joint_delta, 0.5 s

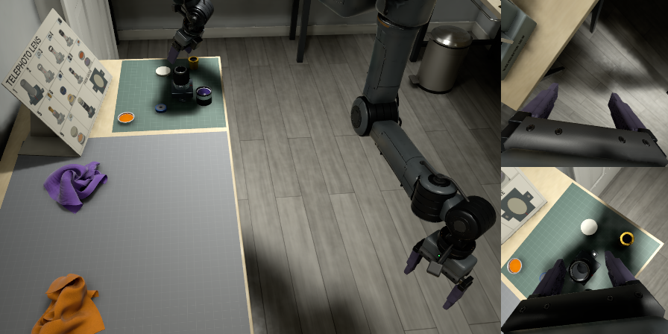R joints 51 73 -100 120 -60 -59 17, 283 -439 139, 21 -42 -88, -90 -44 0, 73. L joints 2 -2 73 102 27 -97 87, 153 622 128, 12 4 -99, 12 -99 -3, 94. Torso joints 599. Base. Camera 773 876 1008, -36 -60 -71, -87 49 4

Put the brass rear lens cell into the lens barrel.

R412637406484954520118482 L500500499500500500500500 B500500500
